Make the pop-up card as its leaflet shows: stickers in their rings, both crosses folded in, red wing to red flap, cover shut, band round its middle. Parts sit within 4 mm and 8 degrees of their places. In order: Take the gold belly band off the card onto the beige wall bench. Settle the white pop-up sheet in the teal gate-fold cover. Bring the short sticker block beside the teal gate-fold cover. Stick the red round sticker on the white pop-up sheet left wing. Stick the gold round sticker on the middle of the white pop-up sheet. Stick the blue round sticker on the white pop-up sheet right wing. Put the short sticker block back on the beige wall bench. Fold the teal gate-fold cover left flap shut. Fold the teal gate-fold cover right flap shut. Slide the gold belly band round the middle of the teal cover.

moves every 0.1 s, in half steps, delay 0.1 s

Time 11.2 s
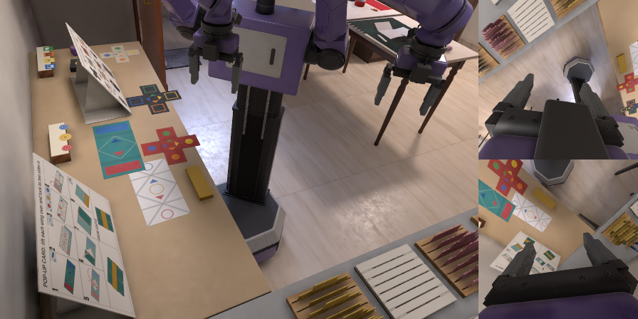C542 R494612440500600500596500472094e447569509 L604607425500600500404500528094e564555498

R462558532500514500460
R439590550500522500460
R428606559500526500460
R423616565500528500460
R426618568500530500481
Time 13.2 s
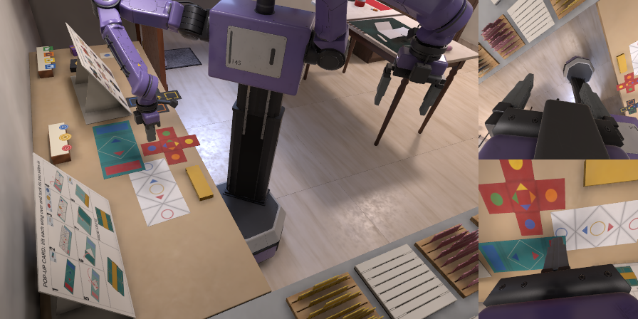C542 R435704491500600500548500412000e395611554 L604607425500600500404500528094e564555498

R485522511
hold
hold
hold
hold
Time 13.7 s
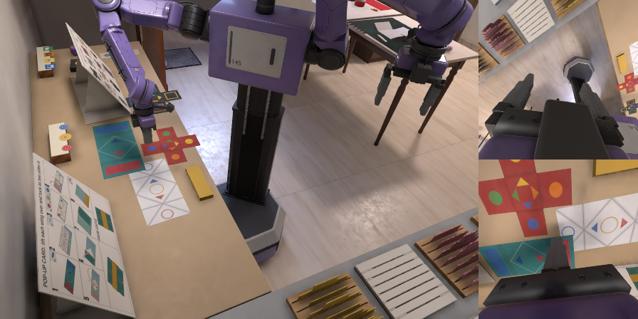C542 R433707492500600500545500411000e395612556 L604607425500600500404500528094e564555498

hold
hold
R495504494
R490506490
R490506490
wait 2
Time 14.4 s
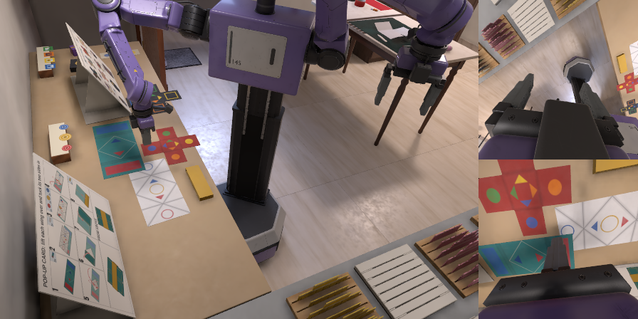C542 R432708491500600500545500411000e395612554 L604607425500600500404500528094e564555498

R500500500
hold
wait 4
R497528508
R492556514
R489584522
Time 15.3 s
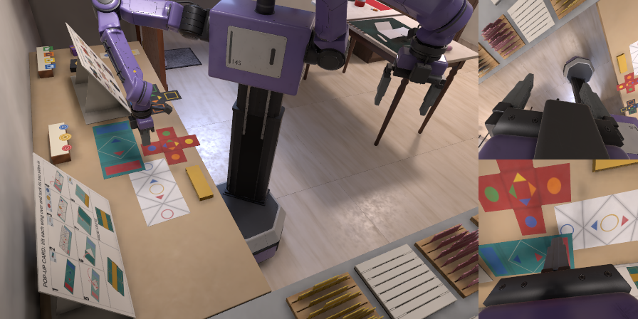C542 R431712492500600500545500411000e395612553 L604607425500600500404500528094e564555498

R488594521
R494586515
R497570508
R499546502
R500528500
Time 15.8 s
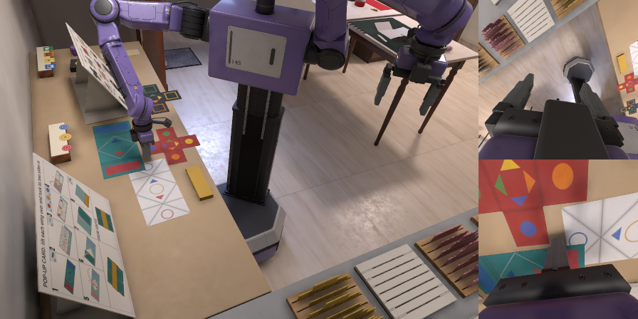C542 R430728495500600501546501411000e396616545 L604607425500600500404500528094e564555498

R500514500
hold
hold
hold
hold
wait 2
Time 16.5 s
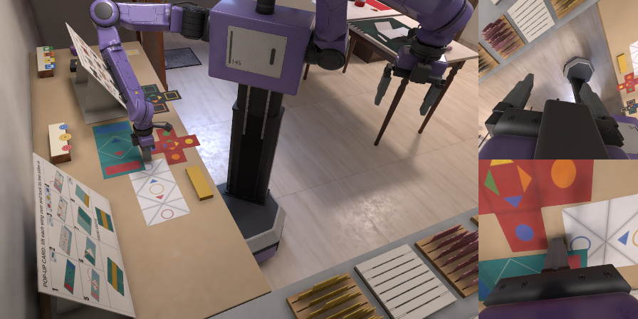C542 R430731494500600500545500411000e396616544 L604607425500600500404500528094e564555498

hold
R501502498
R505502489
R512502477
R519502464
R521502458
R519502460
R520502462
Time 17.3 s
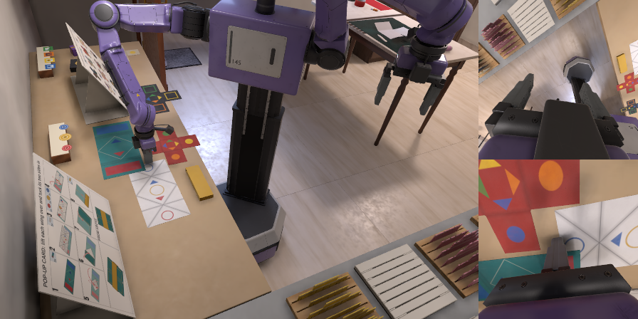C542 R433730488500600500545501411000e398616536 L604607425500600500404500528094e564555498

R520502462
R520502462
R519502460
R519502460
R521502461
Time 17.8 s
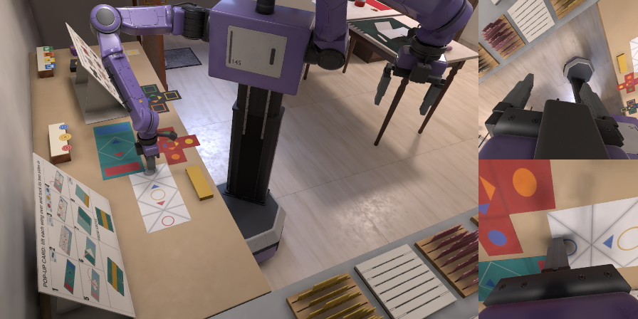C542 R437730481500600500545500411000e401616527 L604607425500600500404500528094e564555498

R519500464
R512500474
R505500486
hold
hold
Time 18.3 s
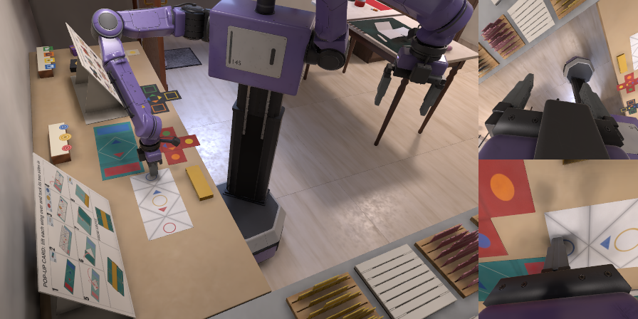C542 R440730475500600500546500411000e403617523 L604607425500600500404500528094e564555498

hold
hold
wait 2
R511476498500512500540
R526456494500530500540
R553450489500560500540
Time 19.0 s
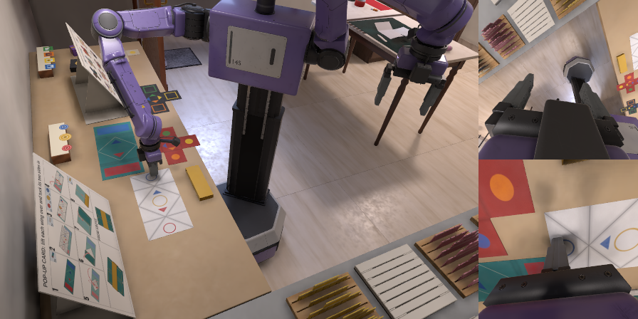C542 R441727475500600500540500408034e403615523 L604607425500600500404500528094e564555498

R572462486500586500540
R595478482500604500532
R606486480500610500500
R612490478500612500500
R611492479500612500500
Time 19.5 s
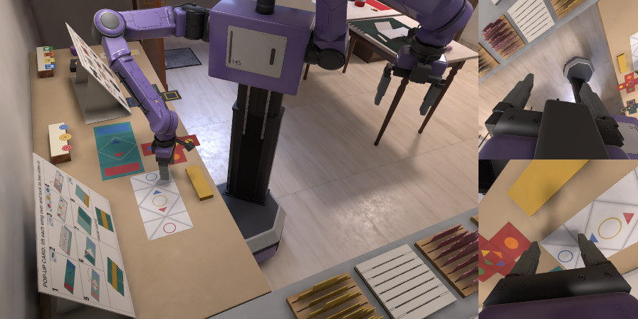C542 R458722471500600500477500403075e408617514 L604607425500600500404500528094e564555498

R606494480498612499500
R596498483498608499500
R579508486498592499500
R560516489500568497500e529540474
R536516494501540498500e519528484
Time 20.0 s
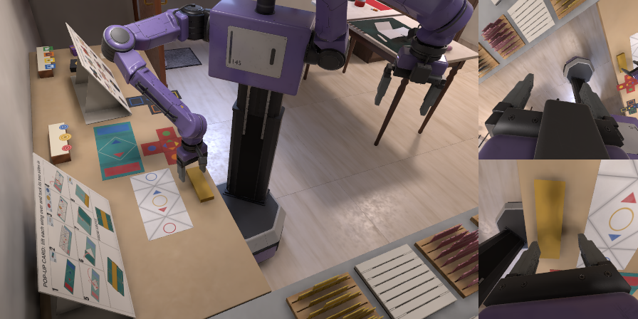C542 R479722468499600500416500446075e418624504 L604607425500600500404500528094e564555498

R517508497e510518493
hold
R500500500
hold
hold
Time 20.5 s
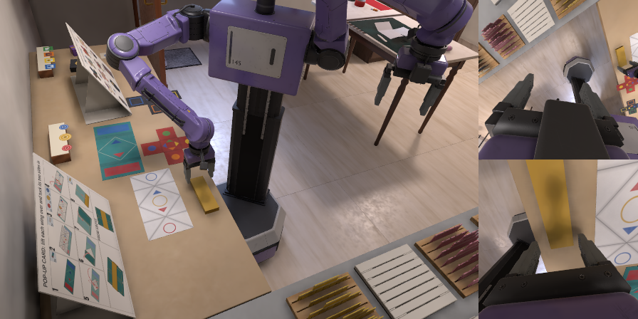C542 R482723467500600501410500457075e419626503 L604607425500600500404500528094e564555498

hold
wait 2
R512500469
R523500440
R531500419
R531500423
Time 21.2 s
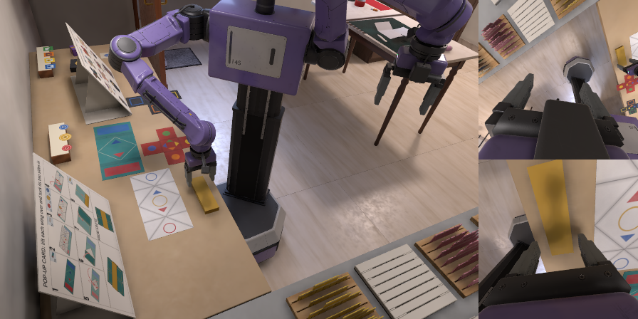C542 R485723459500600501410500457075e424627499 L604607425500600500404500528094e564555498

R522498446
hold
hold
hold
hold
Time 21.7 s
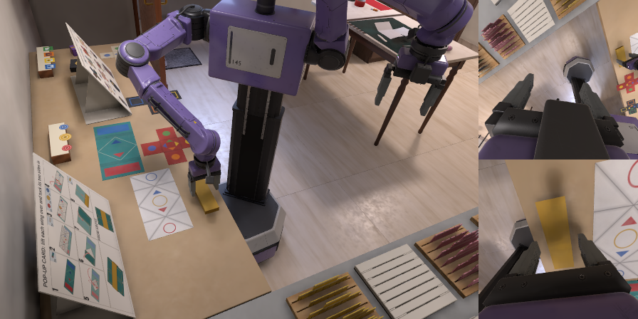C542 R487723453500600501410500457075e428628496 L604607425500600500404500528094e564555498

hold
hold
hold
hold
hold
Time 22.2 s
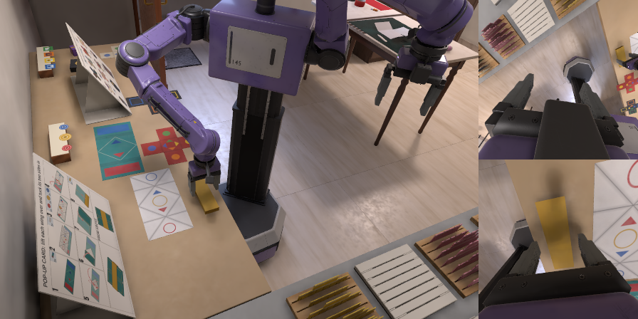C542 R487723452500600501410500457075e428628496 L604607425500600500404500528094e564555498

hold
R500510500500500500489
R500518500
R502524501
R502522501
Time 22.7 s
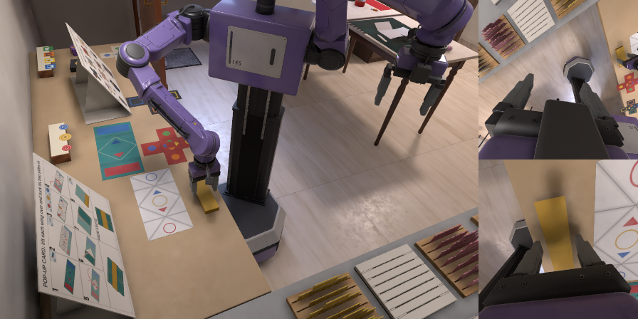C542 R487725452500600501410500457064e428630496 L604607425500600500404500528094e564555498

R500516503
hold
hold
hold
R500500500499500502497
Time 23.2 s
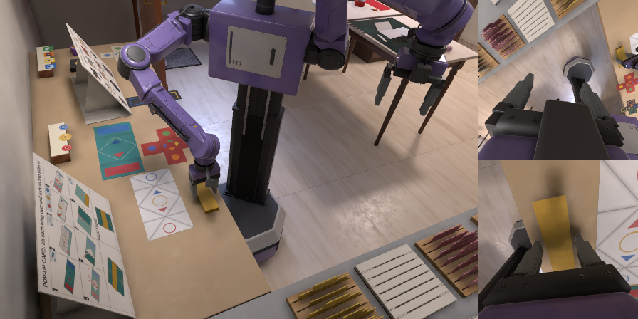C542 R487727453500600501410500457064e429631496 L604607425500600500404500528094e564555498

hold
R500500500500500500497
hold
R500500500500500500497
hold
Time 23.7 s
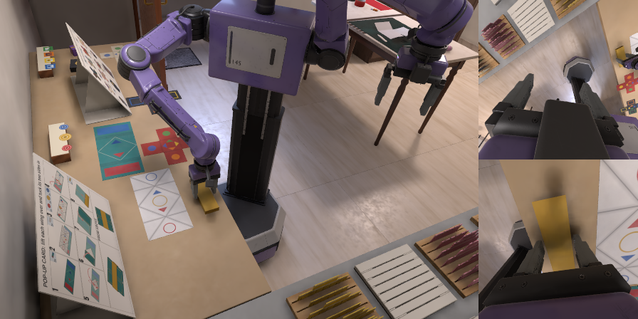C542 R487727453500600500410500457055e429631496 L604607425500600500404500528094e564555498

R500500500500500500497
hold
R500500500500500500497
hold
hold
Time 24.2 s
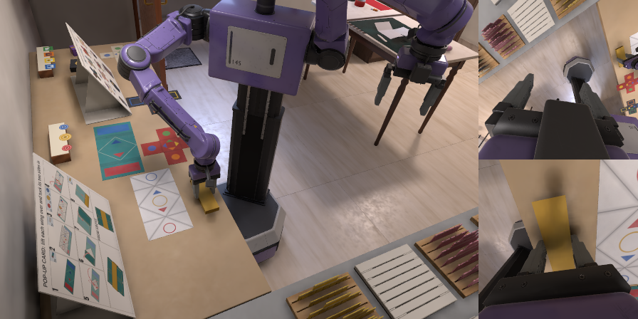C542 R487727453500600500410500457050e429631496 L604607425500600500404500528094e564555498

hold
R495466504
R485434507
R463414517
R437424533
R413450545
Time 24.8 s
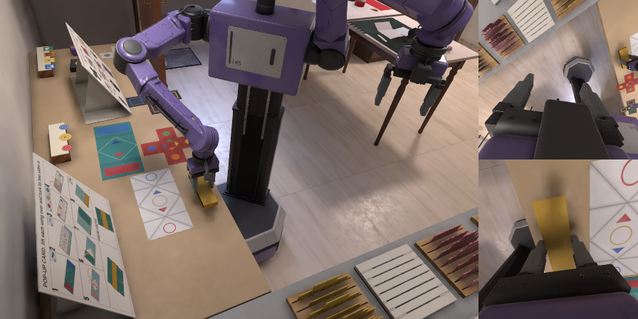C542 R484717454500600500410500457050e422623500 L604608424500600500404500528094e564555498

R400474553
R393492556
R391498555
R390500553
R389500551
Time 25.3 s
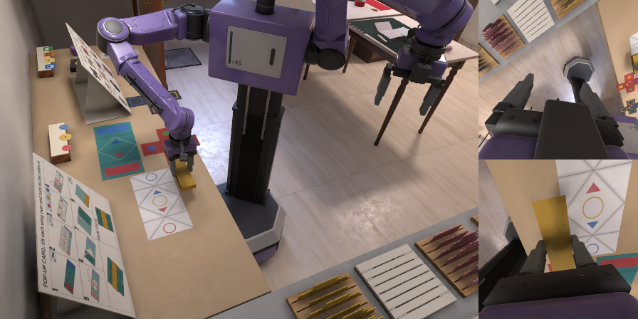C542 R462712465500600500410500457050e406618517 L604607425500600500404500528094e564555498

R387500544
R384502537
R381502528e465508593
R379502521e472508586
R377502512e481506570
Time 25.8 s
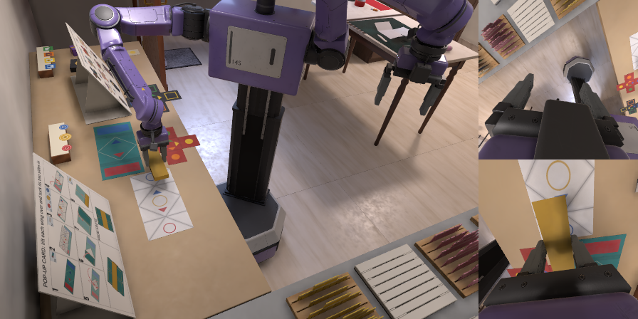C542 R438712473500600500410500457050e397618538 L604607425500600500404500528094e564555498

R378500505
R379500496
R381500488
R381500480
R382500476
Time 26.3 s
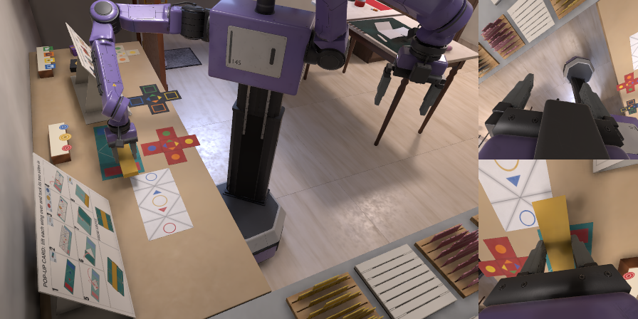C542 R412712473500600500410500457050e396618545 L604607425500600500404500528094e564555498

R381502473
R384506473
R388522473
R400542477
R429562483499502502500
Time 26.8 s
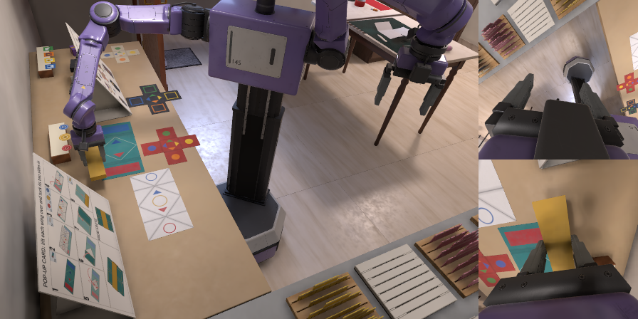C542 R385716467501600501410501457050e397620539 L604607425500600500404500528094e564555498

R458572489
R484562495
R494544498
hold
R500508500
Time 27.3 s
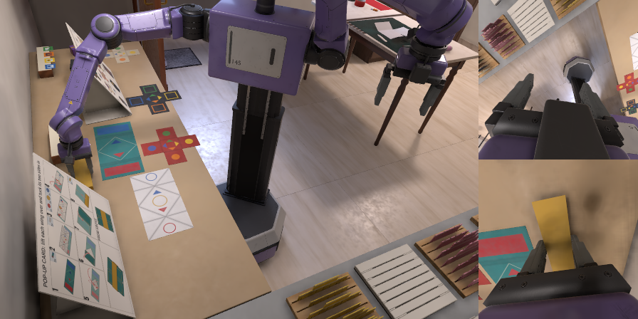C542 R379727466500600500409500458050e399625532 L604607424500600500404500528094e564555498

R502502501
hold
hold
R500500500500500500515
hold
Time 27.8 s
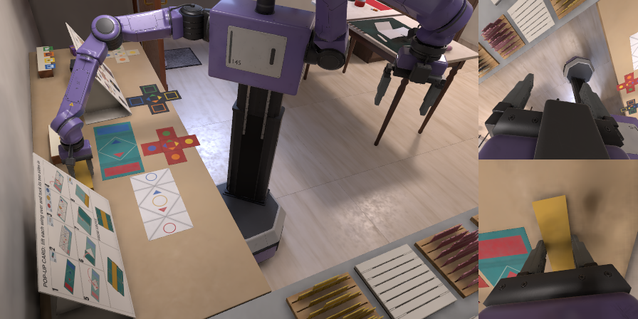C542 R379727466500600500409500458052e399625533 L604607425500600500404500528094e564555498

hold
hold
R502496501
R502478501
R500458500
R500444500
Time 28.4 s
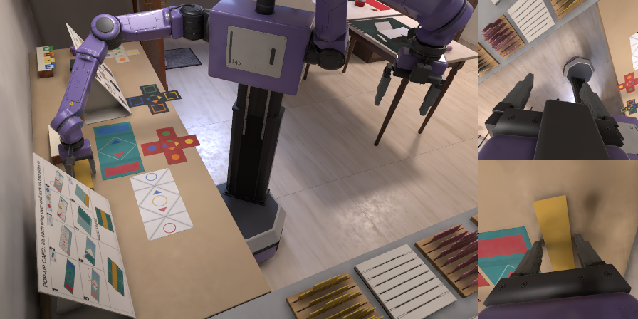C542 R379724466500600500409500458065e398624534 L604607424500600500404500528094e564555498

R500446500
R500464500
hold
R500496500
hold
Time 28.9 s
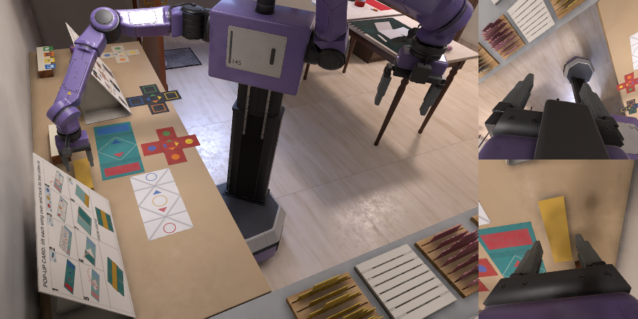C542 R379717466500600500409500458065e398621536 L604607425500600500404500528094e564555498

hold
hold
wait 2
R532496503500482500481
R566492508500462500500
R603488508500440500500
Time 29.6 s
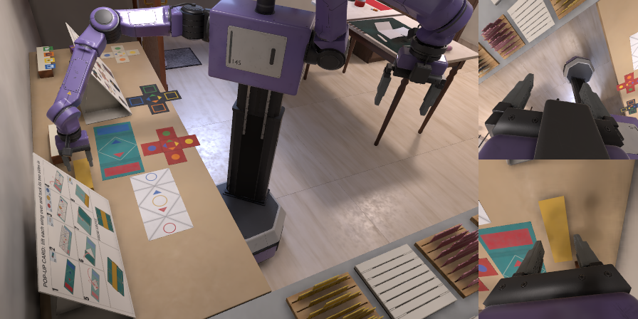C542 R382717466500600500412500453046e397620538 L604607424500600500404500528094e564555498

R622484502500426500500
R632482492500418500500
R635482481500414500500
R631482466501412498500e514490453
R627482454501412498500
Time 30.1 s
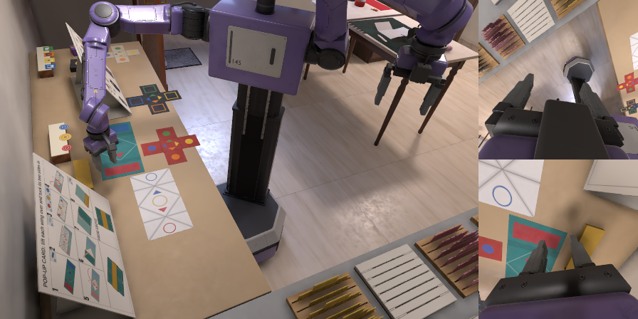C542 R408714465499600500451499413046e398616536 L604607425500600500404500528094e564555498

R622482440501412498500
R615480430500414500500
R606480419500416500500
R596482412500420500500
R577486417500432497500
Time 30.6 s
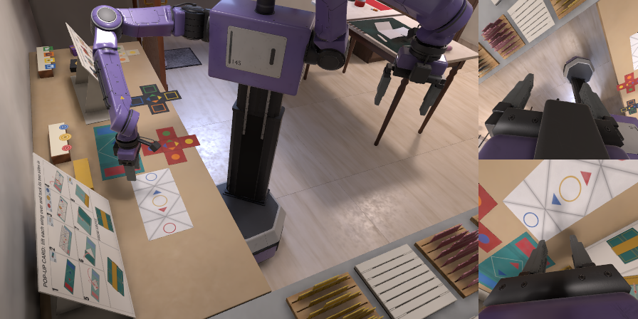C542 R433710451499600500513500401046e407614517 L604607425500600500404500528094e564555498

R558490433500448497500
R534494460498470499500
R516496482
R504498495
hold
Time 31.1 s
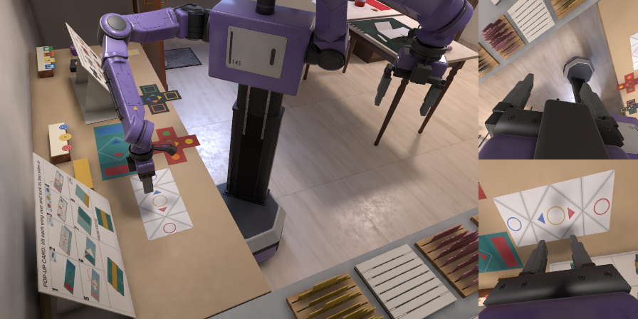C542 R443708440500600500542500409046e413614508 L604607424500600500404500528094e564555498

R498500499500500500500
hold
R500500500
hold
hold
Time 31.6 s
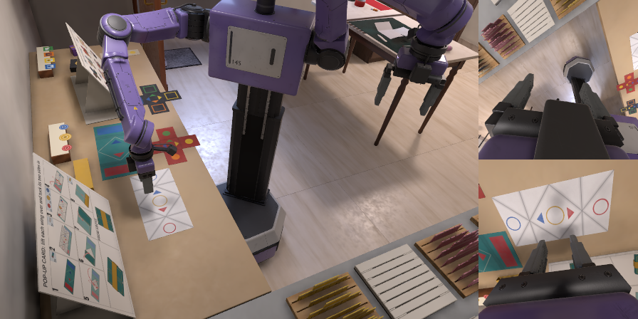C542 R443708440500600500542500409046e413614508 L604607425500600500404500528094e564555498

hold
hold
R477524491
R457548481
R436576473
R431586470
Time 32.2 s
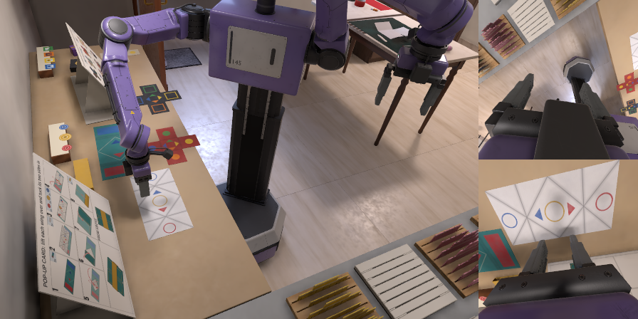C542 R437714437500600500542500409046e414619507 L604607425500600500404500528094e564555498

R446586476
R466576485
R485556494
R494536498
R500518500
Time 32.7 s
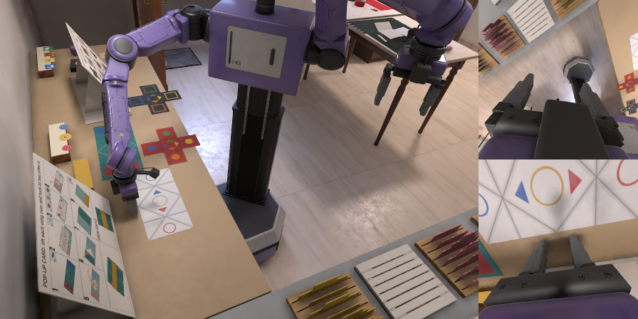C542 R429729434500600500542500409046e418629504 L604607425500600500404500528094e564555498

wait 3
R500500500
hold
hold
R500502500
hold
R502504501
R511504505
R525504510
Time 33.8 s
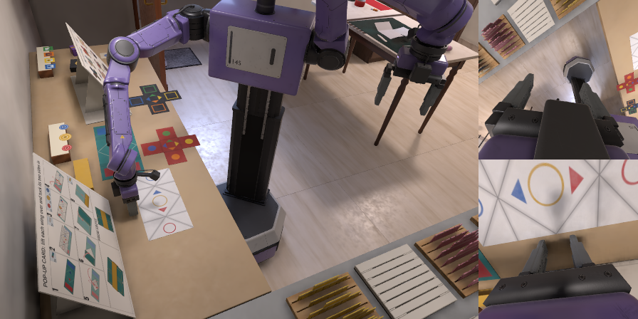C542 R429730434500600500542500409046e418630504 L604607425500600500404500528094e564555498

R535502516
R540502517
R538502515
R537502514
R537500514
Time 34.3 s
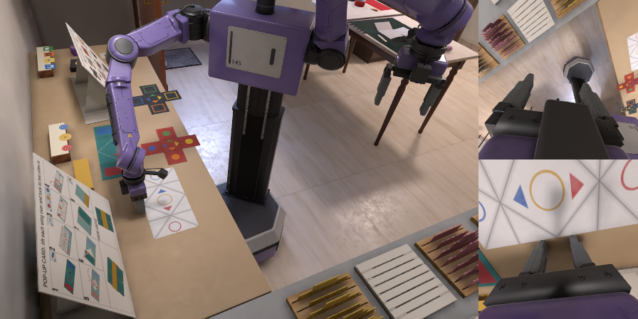C542 R436730437500600500542500409046e418628504 L604607425500600500404500528094e564555498

R537502514
R538502515
R539502514
R538500515
R537502514
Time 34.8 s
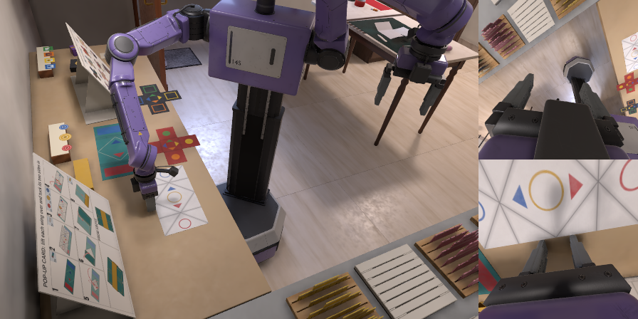C542 R444730440499600500542500409046e418627503 L604607425500600500404500528094e564555498

R538500515
R538502515
R538500515
R538502515
R538502515
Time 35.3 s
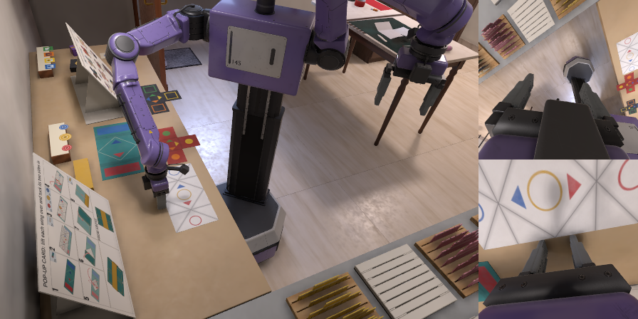C542 R452730443500600500542500409046e419626502 L604607425500600500404500528094e564555498

R537500514
R537500517
R537502514
R537502514500498500500
R538502515
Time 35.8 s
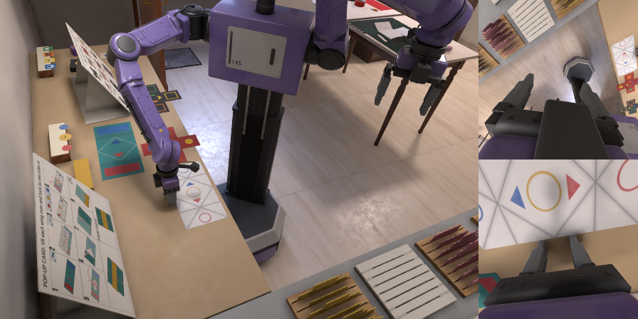C542 R460730447500600500542500409046e421625501 L604607425500600500404500528094e564555498

R538502515
R538502515
R537502514
R535502516
R525502510
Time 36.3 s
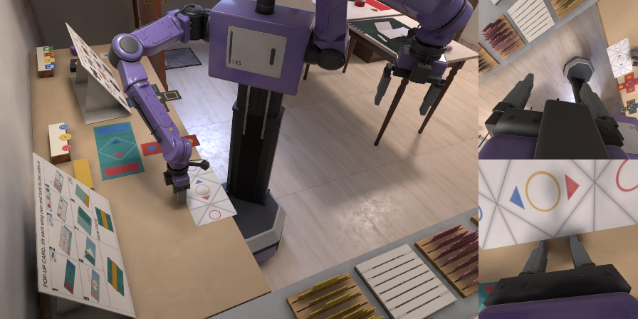C542 R468731450500600500543500410046e423625499 L604607425500600500404500528094e564555498

hold
hold
hold
hold
hold
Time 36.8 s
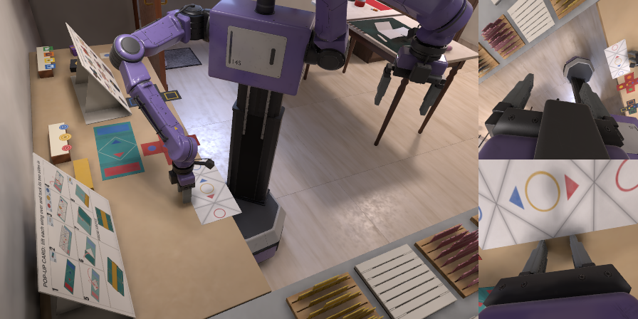C542 R471731451500600500543500410046e424625499 L604607425500600500404500528094e564555498

hold
L498502499
L500508497501498498500
L500524493505494496500
L499544487507490493500e501506481
L500566483510486490500e504508474
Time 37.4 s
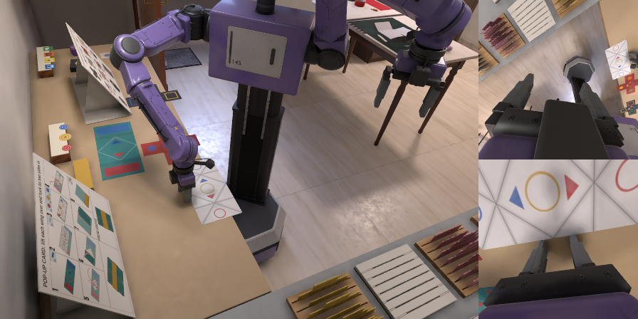C542 R471731451500600500543500410046e424625499 L604611424502600502403501525094e564556496

L501586478511482488500e506512467
L501608478512480484500e503520458
L498628479512478479500e504526451
L497648480513478475500e504532444
L493666485513478472500e507538436
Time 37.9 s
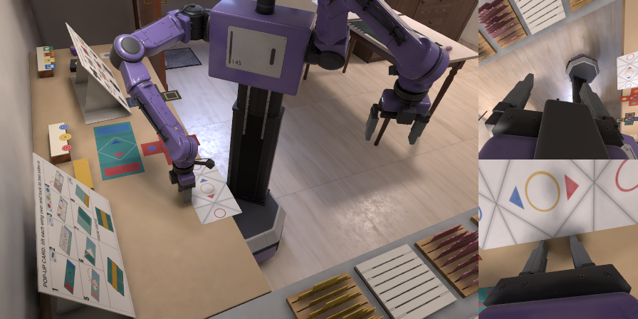C542 R471731451500600500543500410046e424625499 L604634419513598513401512511094e565560487

L490682493510480473500e506544430
L483698503506484472500e507552429
L475710514502490474500e508560427
L458722527497494480500e510570428
L441730541491496489500e513578428
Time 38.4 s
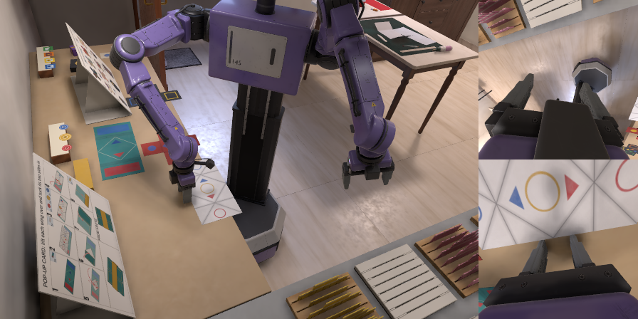C542 R471731451500600500543500410046e424625499 L600677420530593520405531501094e567572471

L415732557487498501500e516584430
L384722569481494516500e520586435
L351700573477488532500e525582444
L321668570472480549500e534576453
L305632568473480564500e547574460
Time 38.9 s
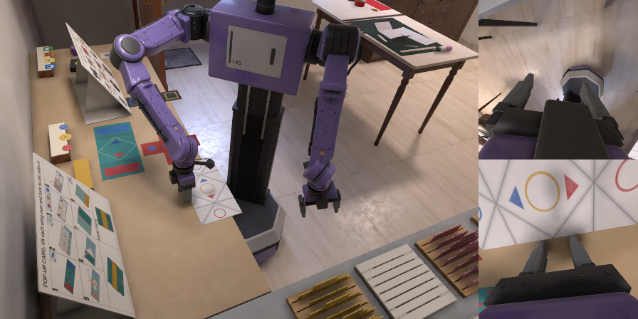C542 R471731451500600500543500410046e424625499 L576723433518598510402519491094e571590458

L312600576482492573500e559572463
L331574590492512576500e571574467
L351550604496528576500e576584471
L361526614498532578500
L358500624499530583500e585592485
